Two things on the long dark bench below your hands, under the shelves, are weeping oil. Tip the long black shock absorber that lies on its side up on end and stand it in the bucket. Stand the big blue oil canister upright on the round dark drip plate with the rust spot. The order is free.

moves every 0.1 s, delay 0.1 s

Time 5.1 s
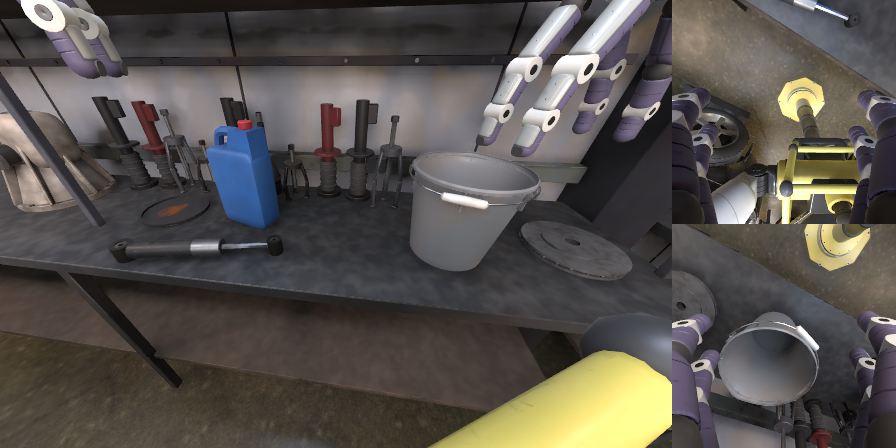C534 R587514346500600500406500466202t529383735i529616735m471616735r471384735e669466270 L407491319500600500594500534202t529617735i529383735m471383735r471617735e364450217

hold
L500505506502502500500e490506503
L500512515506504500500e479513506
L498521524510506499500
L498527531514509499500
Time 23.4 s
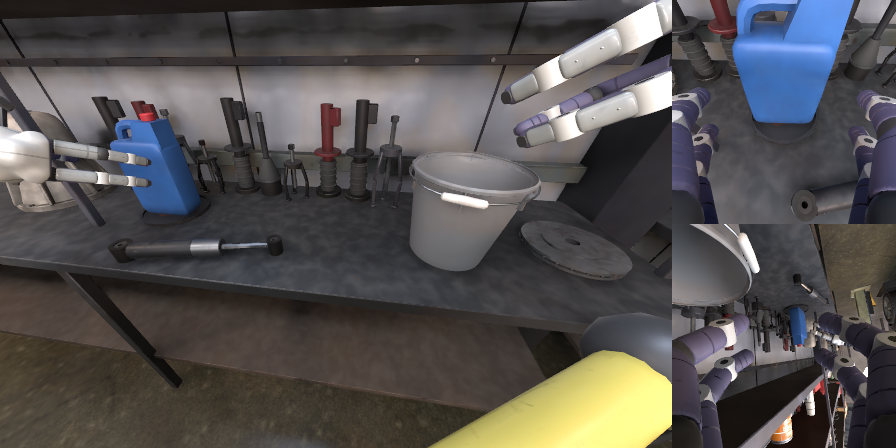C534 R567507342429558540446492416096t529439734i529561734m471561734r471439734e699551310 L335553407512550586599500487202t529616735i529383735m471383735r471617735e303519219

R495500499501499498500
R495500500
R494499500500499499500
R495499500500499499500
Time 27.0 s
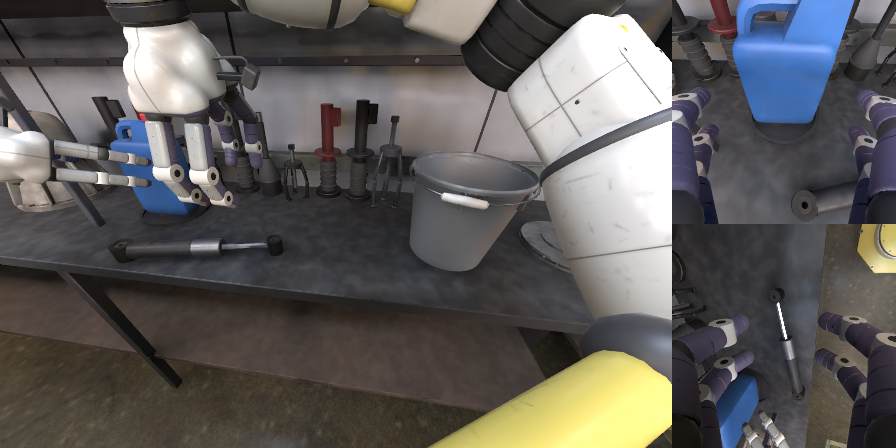C534 R441543362503596527487527404096t529439734i529561734m471561734r471439734e554484346 L334553407512550586599500487202t529616735i529383735m471383735r471617735e303519219

R457535516497496500500
R457535517496496500500
R458535518496495501500
R458534519495494502500
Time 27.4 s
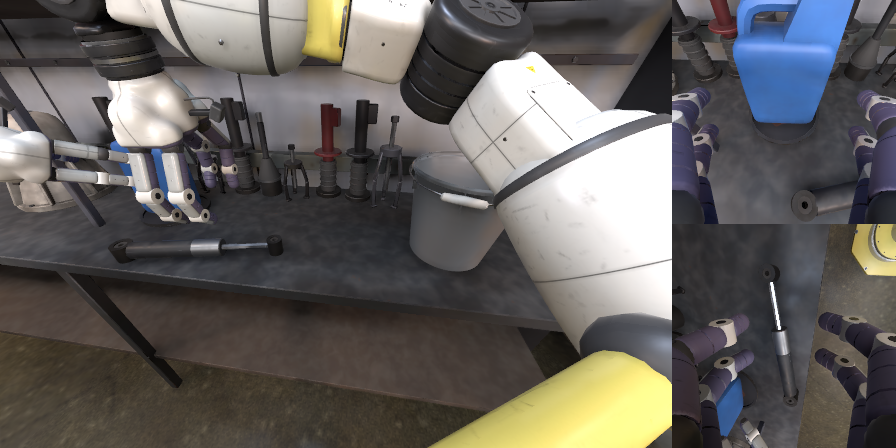C534 R423557368505598519494519402096t529439734i529561734m471561734r471439734e535496346 L335553407512550586599500487202t529616735i529383735m471383735r471617735e303519219

R460534521495494502500
R463534523494495503500
R466533523494495503500
R473529522494496504500 L500500500
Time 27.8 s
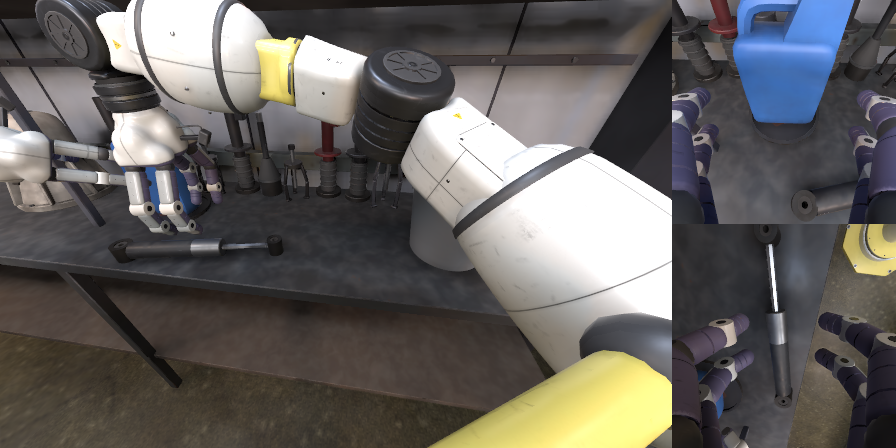C534 R406573377503600506503505400096t529439734i529561734m471561734r471439734e517511343 L335553407512550586599500487202t529616735i529383735m471383735r471617735e303519219

R481525518496497504500
R491520516497498503500
R497516513498499502500
R499509508
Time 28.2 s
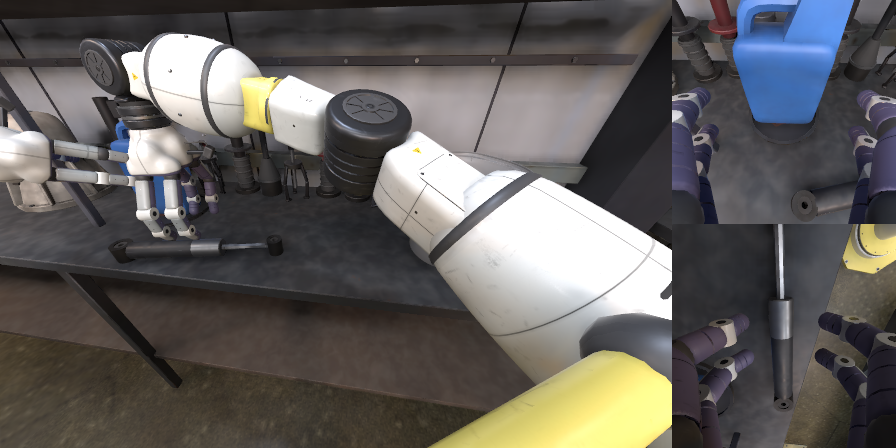C534 R402580382502600499505499400096t529439734i529561734m471561734r471439734e509520341 L334553407512550586599500487202t529616735i529383735m471383735r471617735e303519219

R500503503501500502500
hold
hold
R499513500t500505500i500495500m500495500r500505500
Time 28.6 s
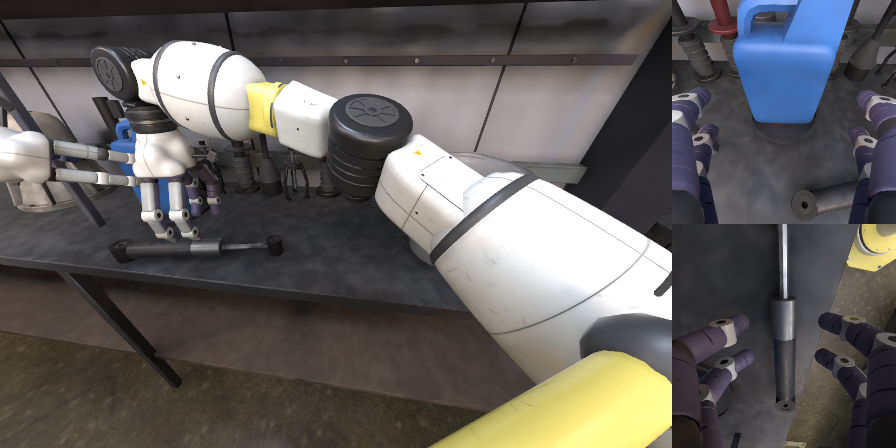C534 R402581382500600500505500400096t529439734i529561734m471561734r471439734e511520343 L334553407512550586599500487202t529616735i529383735m471383735r471617735e303519219

R499527500
R500536500t500505500i500495500m500495500r500505500
R501534501t500505500i500495500m500495500r500505500
R500530500t500505500i500495500m500495500r500505500
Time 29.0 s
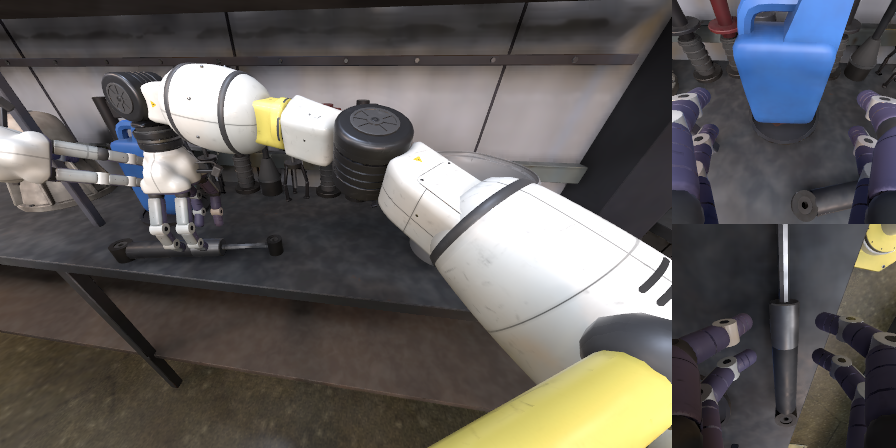C534 R402594382500600500505500400085t529445735i529555734m471555734r471445734e513525347 L334553407512550586599500487202t529616735i529383735m471383735r471617735e303519219

R500524499t500505500i500495500m500495500r500505500
R500520500t500505500i500495500m500495500r500505500
R501516501t500505500i500495500m500495500r500505500
R500509500t500505500i500495500m500495500r500505500
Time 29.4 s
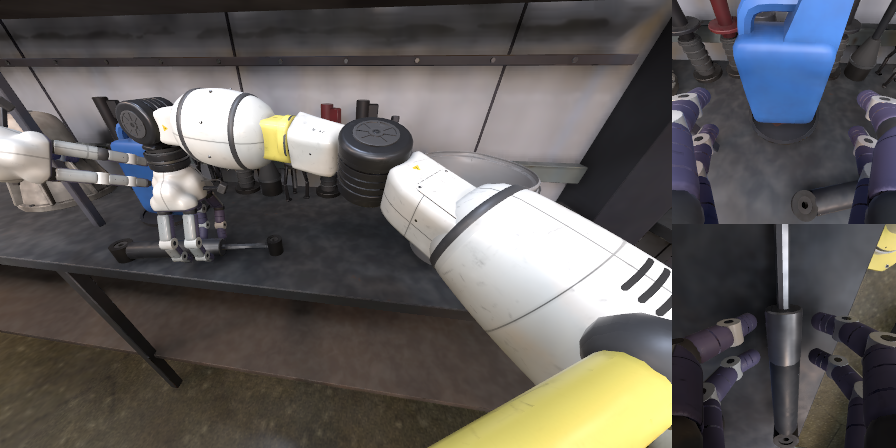C534 R402603382500600500505500400072t529452735i529549734m471549734r471451734e515529350 L334553407512550586599500487202t529616735i529383735m471383735r471617735e303519219

Rt500505500i500495500m500495500r500505500
Rt500505500i500495500m500495500r500505500
R500500500t500505500i500495500m500495500r500505500
Rt500505500i500495500m500495500r500505500
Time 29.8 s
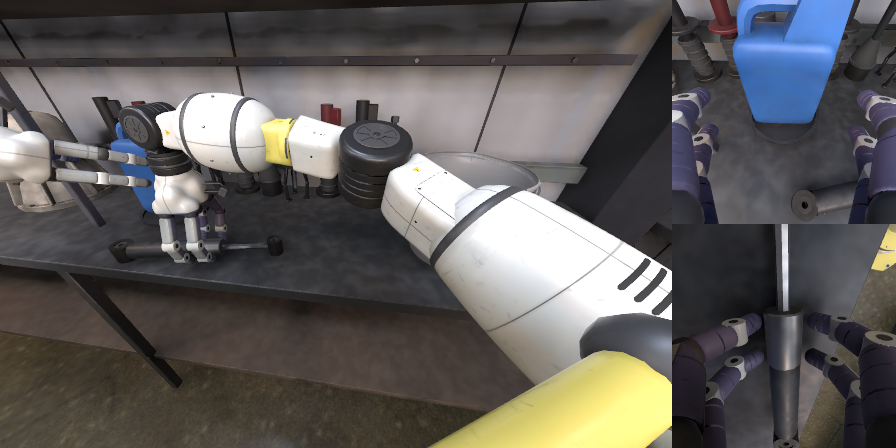C534 R402604382500600500505500400058t529459735i529543734m471543734r471457734e515530350 L334553407512550586599500487202t529616735i529383735m471383735r471617735e303519219

Rt500505500i500495500m500495500r500505500
Rt500505500i500495500m500495500r500505500
Rt500505500i500495500m500495500r500505500
Rt500501500i500496500m500496500r500504500
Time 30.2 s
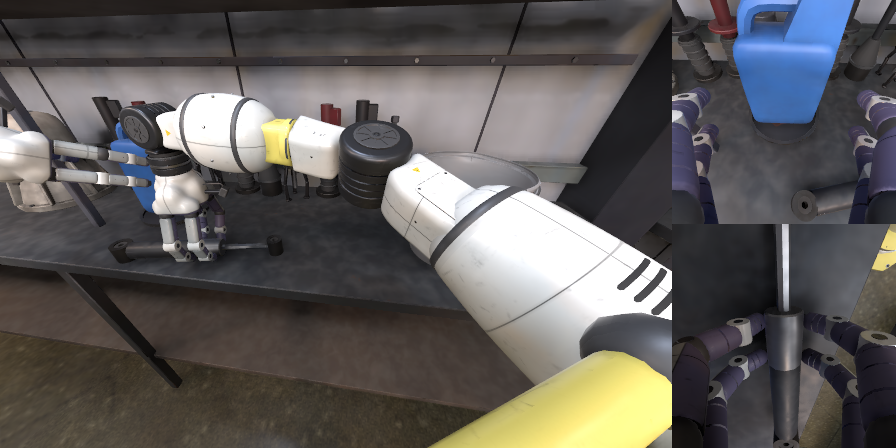C534 R402604382500600500505500400048t529464735i529538734m471538734r471463734e515530350 L334553407512550586599500487202t529616735i529383735m471383735r471617735e303519219

Ri500501500m500501500r500504500
Rt500506498i500494498m500494498r500506498
Rt500516495i500480494m500480494r500519494
Rt500524491i500467488m500467488r500531488
Rt500526491i500464487m500464487r500534487
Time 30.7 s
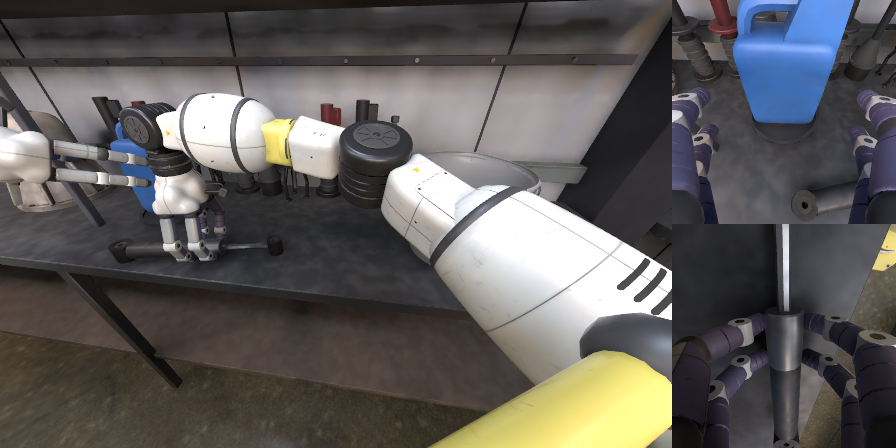C534 R402604382500600500505500400044t529466734i529535734m471536734r471466733e515530350 L334553407512550586599500487202t529616735i529383735m471383735r471617735e303519219

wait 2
R500498500500500500500
R501498500
R503495503502499499500
R506491506504497497500
R511484510507495495500
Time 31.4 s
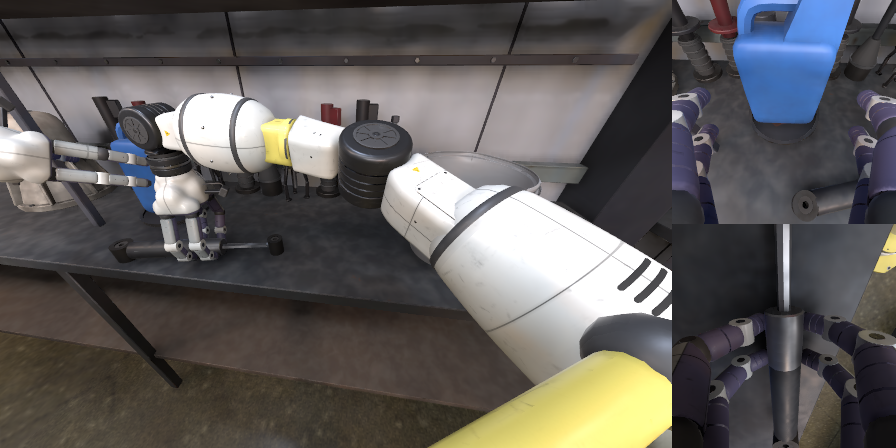C534 R403603383502600502508502400044t529466734i529535734m471535734r471466733e515529349 L335553407512550586599500487202t529616735i529383735m471383735r471617735e303519219

R514477512510493493500
R517471513512492491500
R518465513513491489500
R517465512514490489500
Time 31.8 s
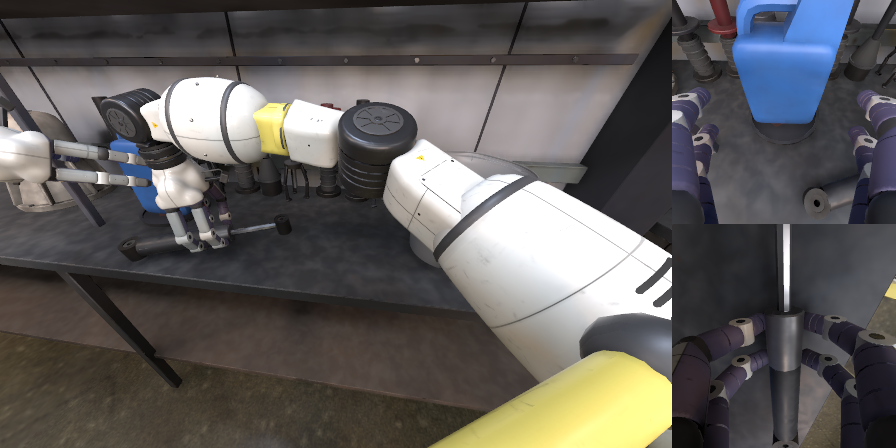C534 R411592391514597521522518404044t530466734i529536734m471535734r471466733e515520346 L335553407512550586599500487202t529616735i529383735m471383735r471617735e303519219

R516467511514490490500
R516467510514490490500
R516468509513490490500
R514469506513490490500
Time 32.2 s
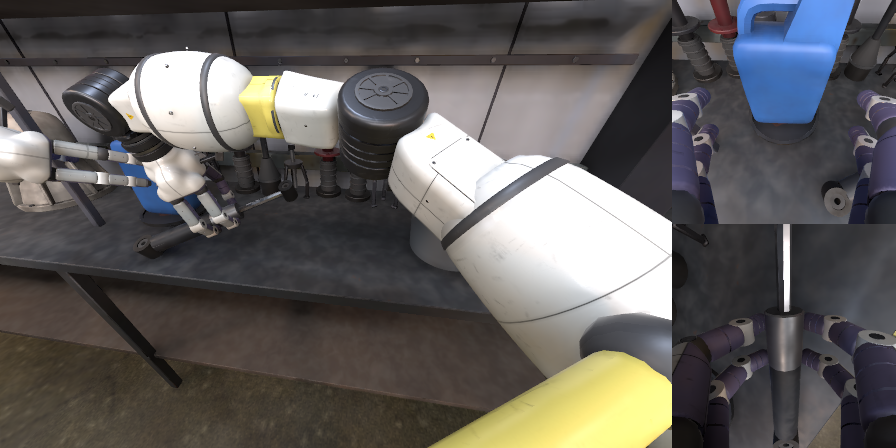C534 R418581396522589540538531413043t529467734i529536734m471536734r471466733e516510342 L335553407512550586599500487202t529616735i529383735m471383735r471617735e303519219

R512471505513491490500
R512471503513491490500
R511473501512491491500
R512475500512490490500
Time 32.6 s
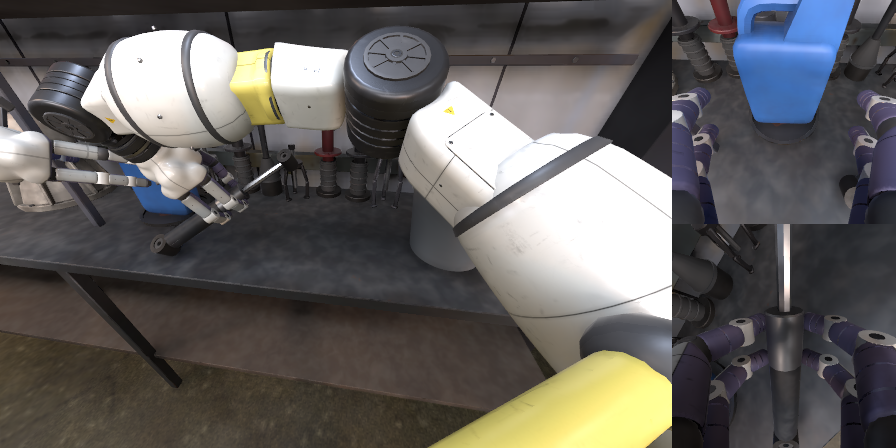C534 R423570399526575561555540426043t529467734i529536734m471536734r471466733e518501338 L335553407512550586599500487202t529616735i529383735m471383735r471617735e303519219

R511476499512491490500
R510476497512491490500
R509477495512491490500e506477486
R509479493512491489500e506477484
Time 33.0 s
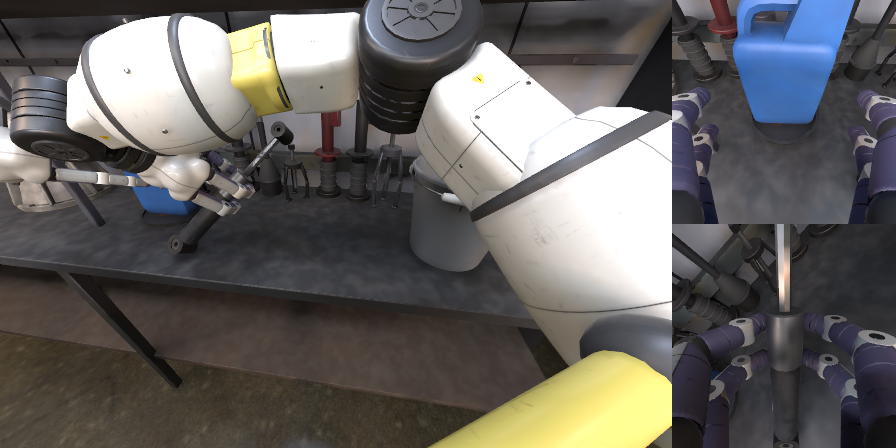C534 R427561399526558577571544444044t529467734i529536734m471536734r471467733e522491333 L335553407512550586599500487202t529616735i529383735m471383735r471617735e303519219

R509481491512491490500
R509482490511492490500
R509483489512492489500
R509484488512492489500
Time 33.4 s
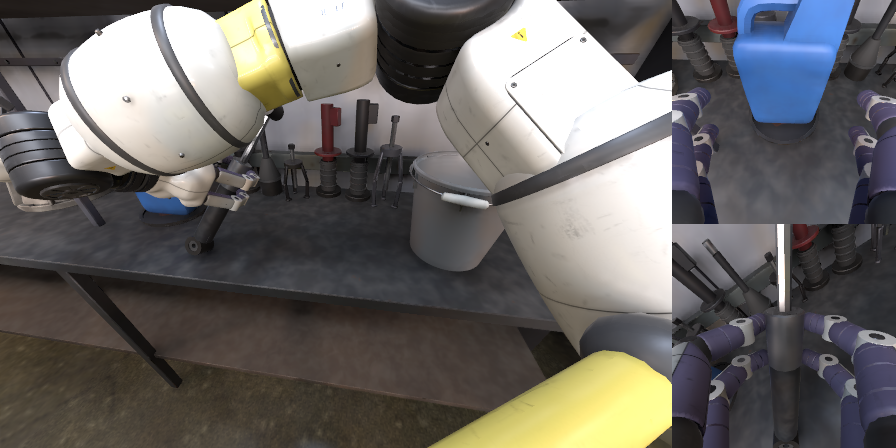C534 R431553396521538590583541463043t529467734i529536734m471536734r471467733e524482327 L335553407512550586599500486202t529616735i529383735m471383735r471617735e303519219

R508484486512491490500
R510481485512491490500
R510479484512492490500
R509477485510493491500
